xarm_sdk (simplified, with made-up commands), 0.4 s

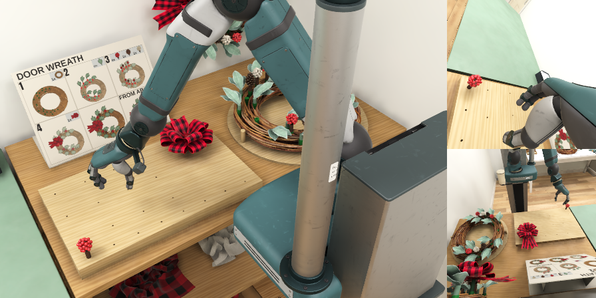R 444 326 147, 9 -8 -99, 67 75 0, 52, tips 16 13 125, 24 80 126, 7 81 126. Base. Camera -412 541 940, 66 -40 -64, -54 -84 -3
arm.set_servo_cartesian([444.1, 326.4, 147.1, -179.9, 6.8, 138.3])
arm.set_gripper_position(461)
arm.move_thumb(15.5, 13.3, 124.6)
arm.move_index(23.5, 80.1, 125.6)
arm.move_middle(6.8, 80.7, 125.6)
base.move(0.0, 0.0, 0.0)

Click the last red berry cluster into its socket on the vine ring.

arm.set_servo_cartesian([397.6, 424.1, 138.1, -180.2, 6.1, 148.5])
arm.set_gripper_position(462)
arm.move_thumb(15.3, 13.0, 124.9)
arm.move_index(23.4, 80.6, 125.6)
arm.move_middle(6.7, 81.0, 125.6)
